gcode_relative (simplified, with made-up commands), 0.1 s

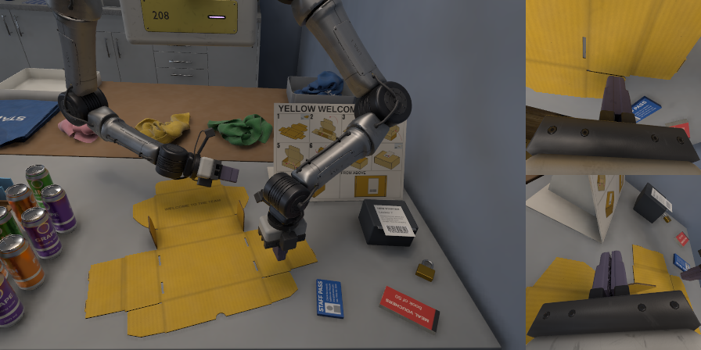R 157 91 113, -1 95 -32, 78 21 59, 1. L 405 184 68, 0 0 -100, -19 98 0, 0. Base. Camera 907 42 664, -80 14 -59, 14 99 6

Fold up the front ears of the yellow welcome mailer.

T1 G91 G1 X14.7 Y-23.5 Z7.6 A-3.6 B-2.2 C3.3 S0.0
T2 G91 G1 X9.2 Y3.9 Z-7.7 A0.0 B0.0 C0.0 S0.2
